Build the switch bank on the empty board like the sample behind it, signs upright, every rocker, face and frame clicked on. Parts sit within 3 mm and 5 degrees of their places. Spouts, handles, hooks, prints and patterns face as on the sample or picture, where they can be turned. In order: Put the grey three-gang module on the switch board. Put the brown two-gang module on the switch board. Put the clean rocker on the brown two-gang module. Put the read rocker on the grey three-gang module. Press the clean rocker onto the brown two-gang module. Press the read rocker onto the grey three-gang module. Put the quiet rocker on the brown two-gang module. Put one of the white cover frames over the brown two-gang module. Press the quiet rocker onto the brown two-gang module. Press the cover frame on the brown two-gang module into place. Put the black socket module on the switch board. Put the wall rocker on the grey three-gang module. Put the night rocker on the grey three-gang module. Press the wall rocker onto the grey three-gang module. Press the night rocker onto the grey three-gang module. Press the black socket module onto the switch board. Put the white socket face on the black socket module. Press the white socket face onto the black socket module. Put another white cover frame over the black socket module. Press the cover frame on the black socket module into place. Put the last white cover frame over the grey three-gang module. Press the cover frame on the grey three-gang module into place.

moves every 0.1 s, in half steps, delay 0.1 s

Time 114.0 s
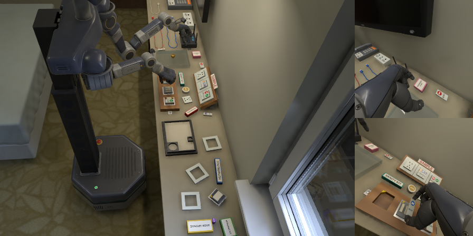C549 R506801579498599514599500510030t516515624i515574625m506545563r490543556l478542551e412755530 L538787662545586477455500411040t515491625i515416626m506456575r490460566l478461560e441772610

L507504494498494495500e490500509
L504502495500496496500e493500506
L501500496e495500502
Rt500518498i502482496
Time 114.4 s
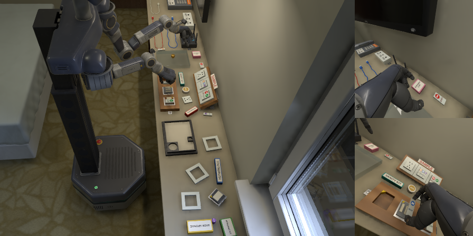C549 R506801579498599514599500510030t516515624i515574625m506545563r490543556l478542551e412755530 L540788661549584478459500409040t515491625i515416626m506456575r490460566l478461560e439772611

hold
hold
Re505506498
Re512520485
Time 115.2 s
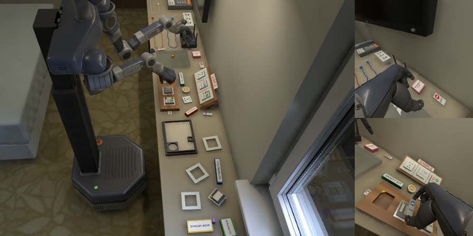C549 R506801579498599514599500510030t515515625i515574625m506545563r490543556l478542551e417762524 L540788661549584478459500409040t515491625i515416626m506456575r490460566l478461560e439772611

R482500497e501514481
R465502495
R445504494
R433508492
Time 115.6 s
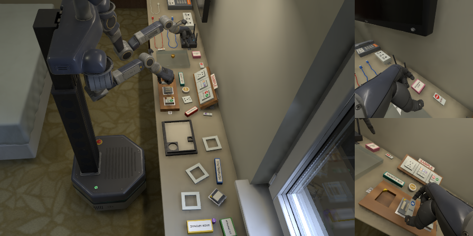C549 R500802579498599514599500510030t515515625i515574625m506545563r490543556l478542551e414766518 L540788661549584478459500409040t515491625i515416626m506456575r490460566l478461560e439772611

R433510492e486524446
R453514493e505526453
R486516497e509512482
R523514502e512498513
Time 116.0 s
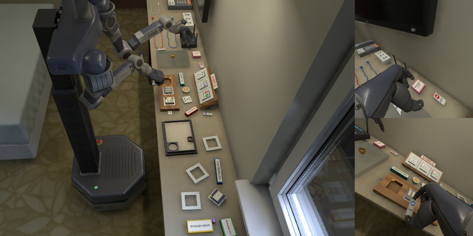C549 R489804577499599514599500510030t515515625i515574625m506545563r490543556l478542551e413770509 L540788661549584478459500409040t515491625i515416626m506456575r490460566l478461560e439772611

R555512506e522488538
R568508507e528484545
R562504506e528486540
R546502502501502498500e523490530
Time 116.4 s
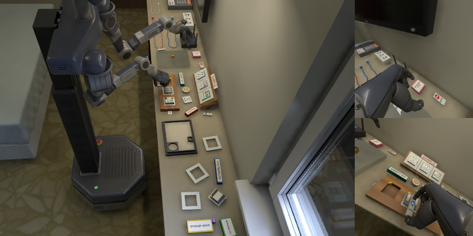C549 R501807579498599513599501510030t515515625i515574625m506545563r490543556l478542551e418767517 L540788661549584478459500409040t515491625i515416626m506456575r490460566l478461560e439772611

R528500500
R513498501
hold
R499500497
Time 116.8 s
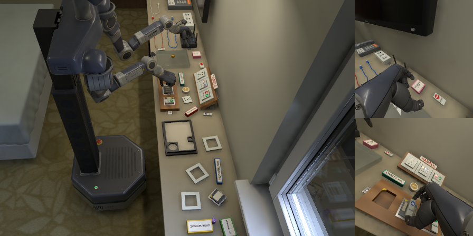C549 R506807580499599513600500509030t515515625i515574625m506545563r490543556l478542551e420766520 L540788661549584478459500409040t515491625i515416626m506456575r490460566l478461560e439772611

hold
hold
hold
hold
hold
R498498499
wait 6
R500502494
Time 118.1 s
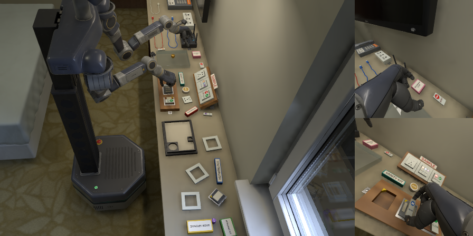C549 R506807580499599514600500509030t515515625i515574625m506545563r490543556l478542551e420766520 L540788661549584478459500409040t515491625i515416626m506456575r490460566l478461560e439772611

R502506490499500502500
R501506492
R500506496t502518497
R499510497
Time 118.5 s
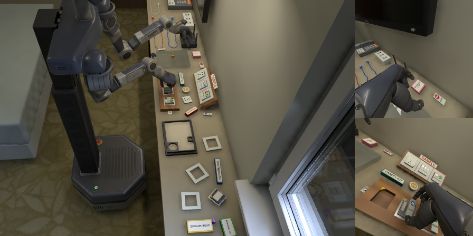C549 R507809578498599513600501509030t515515625i515574625m506545563r490543556l478542551e420766520 L540788661549584478459500409040t515491625i515416626m506456575r490460566l478461560e439772611

R499514497
R499512497
R499510497
R498508499
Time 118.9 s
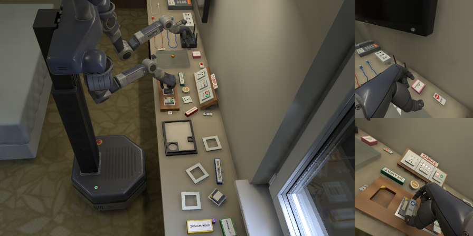C549 R507812578498599513600501509030t516515625i515574625m506545563r490543556l478542551e421767519 L540788661549584478459500409040t515491625i515416626m506456575r490460566l478461560e439772611

R498504499
hold
R499500497
hold
hold
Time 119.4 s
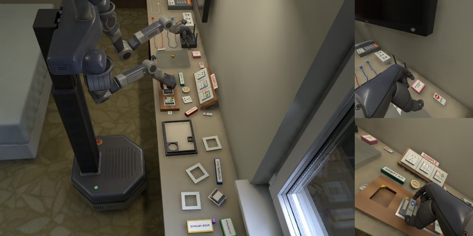C549 R507813578498599513600501509030t516515625i515574625m506545563r490543556l478542551e421767519 L540788661549584478459500409040t515491625i515416626m506456575r490460566l478461560e439772611

hold
Rt500509499i500491499
Rt499500500i500499500
Rt500498500i500501500
Rt500497500i501502500
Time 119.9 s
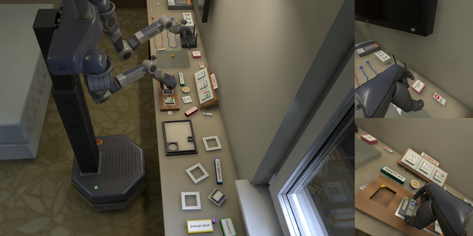C549 R507813578498599513600501509032t516513625i515575626m506545563r490543556l478542551e421767519 L540788661549584478459500409040t515491625i515416626m506456575r490460566l478461560e439772611

Rt500497500i500503500
Rt500495500i500508500m500499503r500499502l500499501
Rt500498500m500499507r500497503l501497503
Rm500498508r500498506l501498506
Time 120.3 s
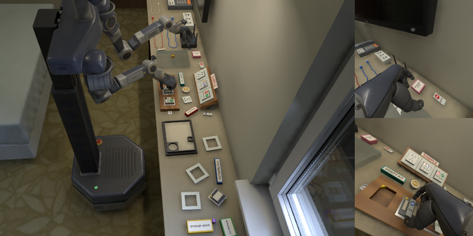C549 R507813578498599513600501509039t516509625i515581626m506545565r490542557l478542551e421767519 L540788661549584478459500409040t515491625i515416626m506456575r490460566l478461560e439772611

Ri500501500m500499507r500499504l501498505
Rl500500502
R499496497t499501500m500500503r500501504l500500502
R499490497
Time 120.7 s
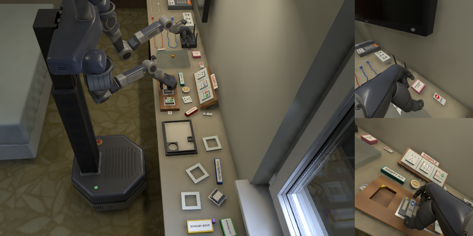C549 R507813578498599513600501509039t516509625i515584626m506543573r490541562l478539556e421767519 L540788661549584478459500409040t515491625i515416626m506456575r490460566l478461560e439772611

R498484499r500500502
R498480499r500499502l500500502
R496484499497500501500t500507500i500492500
R496492499490500498500t500511500i500488500
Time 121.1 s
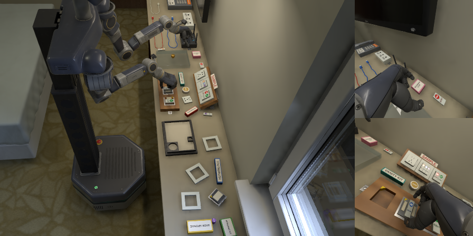C549 R507809578498599513600501509038t515510625i515583626m506543574r490540565l478539559e420766520 L540788661549584478459500409040t515491625i515416626m506456575r490460566l478461560e439772611

R496498500484498496500t500511500i500489500
R495500502482498496500t500510500l501500500
R497500501486500497500t500503500i500494500
R498498499t500503500
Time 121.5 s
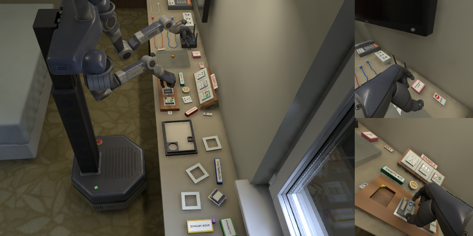C549 R506809579500600502599500510020t515523625i515572626m506543574r490540566l479539559e421764523 L540788661549584478459500409040t515491625i515416626m506456575r490460566l478461560e439772611

Rt500502499i500497499
Rt501509498i501492498m500500499r500500499l500500499
Rt500503499i500497499m500501500r499500500l500499500
Rt501507499i501492499m500500498r500500498l500500499
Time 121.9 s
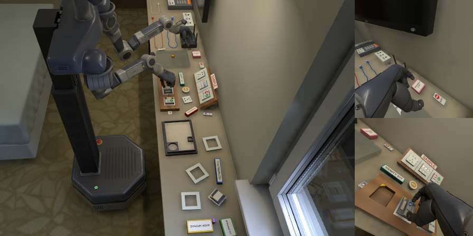C549 R506809579500600500599500510011t515528624i516564624m506543574r490540566l479539559e421764523 L540788661549584478459500409040t515491625i515416626m506456575r490460566l478461560e439772611

Rt500510497i501489497m500500497r500500497l500500497
R499502497t499497501i499504501m500500501r500500501l500500501
R499506497t499494502
R499510497r500500502l500500502
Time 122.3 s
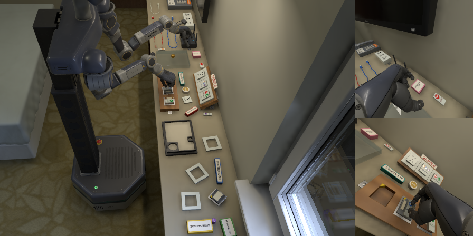C549 R506810579500600500599500510005t515532623i516561624m506543573r490540565l479539558e421764523 L540788661549584478459500409040t515491625i515416626m506456575r490460566l478461560e439772611

R499514497
R499518497
R497524497e507506492
R497530497t501499500i500503501e510508491
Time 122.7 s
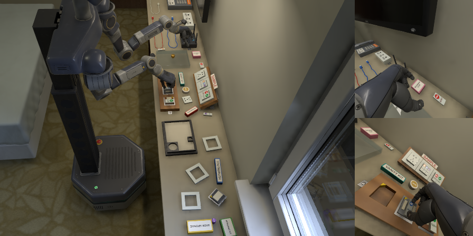C549 R506811579501600501599499510013t514527624i515566625m506544574r490540566l478539559e421764523 L539787661549584478459500409040t515491625i515416626m506456575r490460566l478461560e439772611

R499534497
hold
R497536497i500504501
Rt503499501
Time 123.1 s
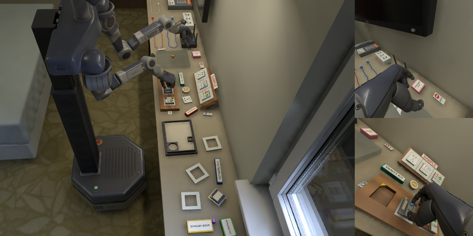C549 R507811579501600502599499510013t513526624i515565625m506544574r490540566l478539559e422764523 L539787661550584478459500409040t515491625i515416626m506456575r490460566l478461560e439772611

hold
Ri500505501
R497532497t504496501i500510501
R497526497t504495501i500511501
R498514495t504494501i500511501 L504504500500496500500t500501500i500499500
R499496491t504493501i500512501 L507508494498494499500
R501478479504500500500t504485501i500519501 L510516485498488499500
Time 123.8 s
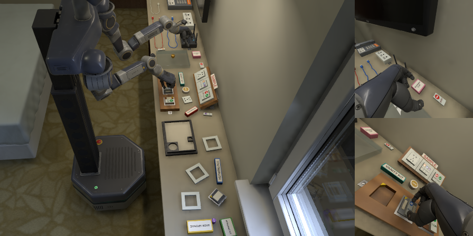C549 R506811578500600500599500510021t517523624i516573625m506544574r490540566l478539559e421765523 L540789661550584479461500408041t515491625i515415626m506456575r490460566l478461560e439772611

R507460460513500501500t500483500i500520499 L514524475501480498500
R510458433521500501500t498489500i500508500 L518534464501474498500
R517466410526500504500t497496500i499500500e499536434 L524544458501468498500
R523472395531500503500i500495500e509542414 L530550456499464497500
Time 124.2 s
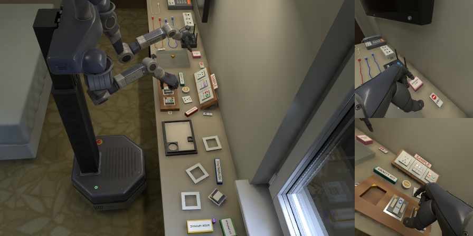C549 R509803566498599515600500510042t516508625i515587625m506544574r490540566l478539559e420770513 L545796655554583488479500402041t515492625i515415626m506456575r490460566l478461560e441774605

R525476390533500504500i500497500e517542398 L531552456499464497500
R522478403531500503500 L525544462501468496500
R513482426525500503500 L516528474501478496500
R509486443518500503500e515512431 L509518482501486498500
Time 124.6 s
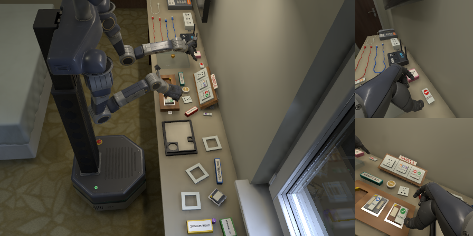C549 R514798546497593536600500510040t515509625i515585625m506544574r490540566l478539559e424777490 L551806647557582501502500400041t515492625i515415626m506456575r490460566l478461560e445773602

R509488448516500502500e497502473 L508516486500488500500
R510488444518500503500 L508516486498488499500
R511488436520500503500 L506512489499490497500
R511490442516500502500 L503508493501492498500
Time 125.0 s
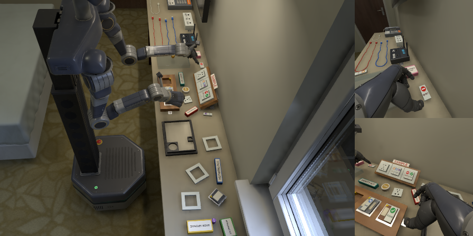C549 R517795534495587548599500510040t515509625i515584625m506544574r490540566l478539559e422777489 L553810645557582506510499401041t515492625i515415626m506456575r490460566l478461560e448772601

R506492462511500500500
R501496479
R499498491502500501500
R499500497
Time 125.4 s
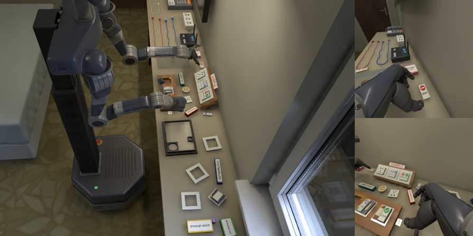C549 R518794529495585553599500510040t515509625i515584625m506544574r490540566l478539559e421777490 L553810644558582507512500401041t515492625i515415626m506456575r490460566l478461560e449772601

hold
hold
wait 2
L503504499
L508512501
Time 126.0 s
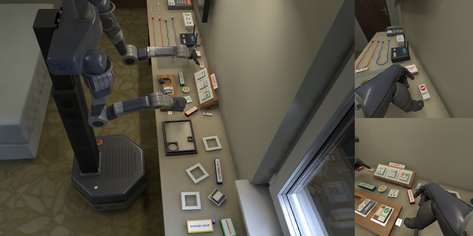C549 R518794529495585553599500510040t515509625i515584625m506544574r490540566l478539559e422777490 L553811644557582507512500401041t515492625i515415626m506456575r490460566l478461560e449772601

L516524504499502502500
L520532503
L522534504
L520532503
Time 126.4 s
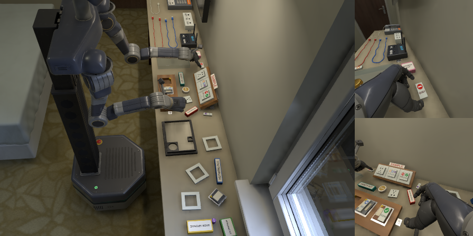C549 R518794529495585553599500510040t515509625i515584625m506544574r490540566l478539559e422777490 L558817645557582506511499401041t515492625i515415626m506456575r490460566l478461560e454770603

L516524504
L511518500
L506510500
L503506499
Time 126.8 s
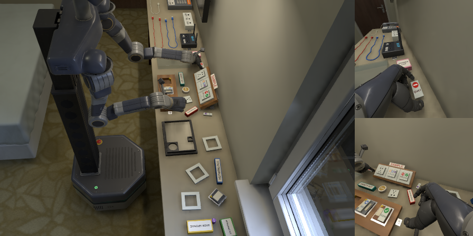C549 R518794529495585553599500510040t515509625i515584625m506544574r490540566l478539559e422777490 L561822646557582506511500401041t515492625i515415626m506456575r490460566l478461560e458767603

hold
hold
L500502500
Lt500497500i500503500
Lt500489500i500510500
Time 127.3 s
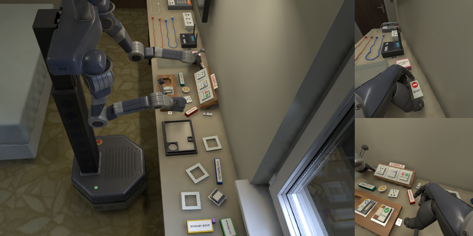C549 R518794529495585553599500510040t515509625i515584625m506544574r490540566l478539559e422777490 L561822646557582506511500401042t515492625i515414626m506456575r490460566l478461560e459767603

hold
Lt499490500i499510500
Lt499495499i500505499m500500499r500500499l500500499
Lt500489498i501511498m500500497r500500497l501500497
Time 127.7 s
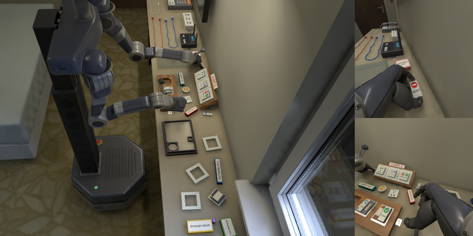C549 R518794529495585553599500510040t515509625i515584625m506544574r490540566l478539559e422777490 L562822646557582506511500401030t516484625i515421626m506456575r490460566l478461560e459767603

Lt501484497i502517497
Li501516497m500500497r500500497l501499497
L496502499t500482497i501518497m500500497r500500497l501499497
Lm500500497r500500497
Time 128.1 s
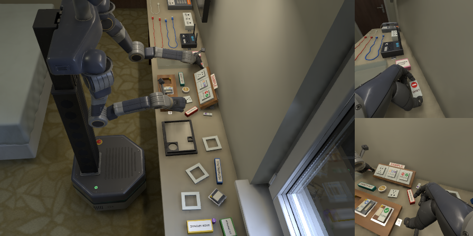C549 R518794529495585553599500510040t515509625i515584625m506544574r490540566l478539559e422777490 L562822646557582506511500401028t516483624i516423625m506456571r490460563l479461556e459767603

Lm500500497r500500497l500500498
R499500497t500494500i500506500
R498502489500504500500t500486500i500514500 L496496499m500500497r500499497l500500498
R498502476500510500500t500480498i500520498 L494488498
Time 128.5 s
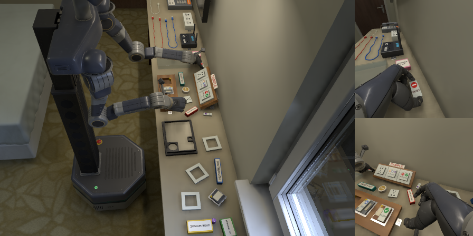C549 R518794528495585553600500509049t515503625i515591626m506544574r490540566l478539559e421777491 L561822646557582506511500401028t516483624i515423625m506456567r490460559l479460553e459767603

R501504458500516500500 L492474493500504500500m500500497l500499498
R501508436500522500500 L489458485500508500500m500500497r499499498
R501510417500530500500 L480444473500514500500
R502512404502534501500 L474436460500520500500
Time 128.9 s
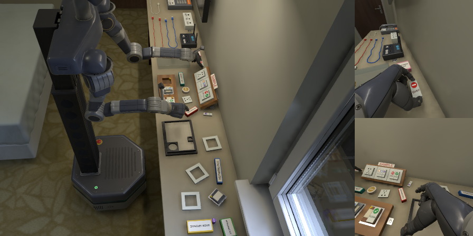C549 R519796515504585553600500492071t515489623i515605624m506544574r490540566l478539559e416774499 L559814643557582502505500400028t515483624i515423625m506456563r490459557l478459551e453770602

R502512398502536501500t500499500e496486539 L466436449500528500500m500499499r500498499l500499499
R503512396500538500500 L461440438500534500500
R505514397500538500500 L458452435500536500500
R504514399500538500500 L457464432501538498500
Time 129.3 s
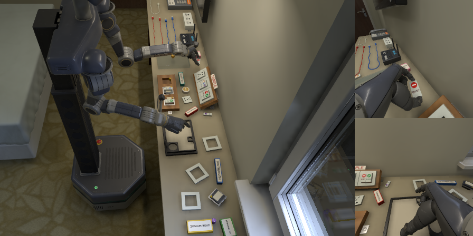C549 R520798493519584551594500465072t515487623i515606624m506544574r490540566l478539559e416772506 L551801630556582489481499402028t515483624i515423625m506455563r490457556l478458551e440775598

R504514399500538500500 L457476432501538498500
R504512399501538498500e520504503 L457484432500538500500
R504512399501538498500e524506498 L459492433500538500500
R504514399500538500500e523508490 L459498433500538500500
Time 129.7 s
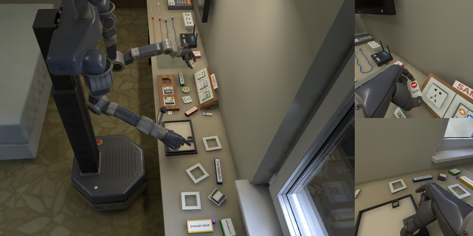C549 R522801470533583544580500439072t515488623i515606624m506544574r490540566l478539559e421773506 L541797614551582474454500411028t515483624i515423625m506455563r490457556l478458551e428778591

R504512399500538500500e524510481 L457500432500536500500
R504510399500538500500 L457498432500536500500
R503508401500538500500 L457498432500538500500
R503504401498538499500 L459500433500538500500
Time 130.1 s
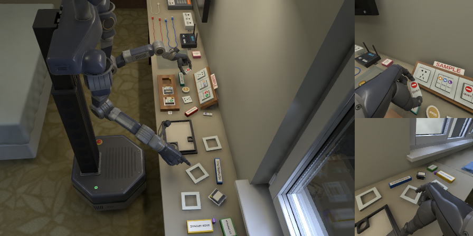C549 R524804447545583533559501419072t515488623i515606624m506544574r490540566l478539559e426775500 L532797599542582461431500427028t515483624i515423625m506455563r490457556l478458551e418779584

R505502401498538499500 L459500433500538500500
R506502404501538498500 L459500433500538500500
R506504406501536498500 L457500432500538500500
R504508412500534500500 L457500432497538501500
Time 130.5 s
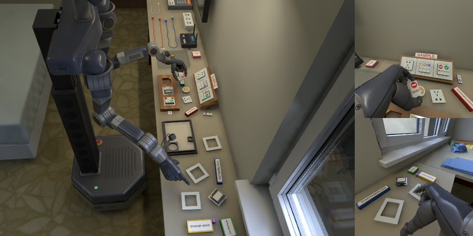C549 R525805425553583520534501406072t515488623i515606624m506544574r490540566l478539559e429778489 L522797584529582451414500449028t515483624i515423625m506455563r490457556l478458551e411777578

R503512418500532500500 L460504436497536501500
R504516427498530499500 L461512438500534500500
R504518439498524499500 L464522442500532500500e482494480
R501516451501518498500 L467528447500530500500
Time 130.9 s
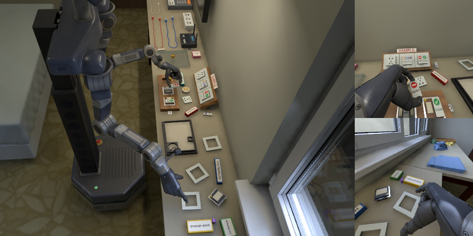C549 R527808408556583507513500401072t515488623i515606624m506544574r490540566l478539559e431779477 L514800569515582445404500474028t515483624i515423625m506455563r490457556l478458551e407776574

R499510468501514498500 L472530455500524500500
R498506482500510500500 L477528466500520500500
R498502493 L483520477498514499500
L490512488498508499500
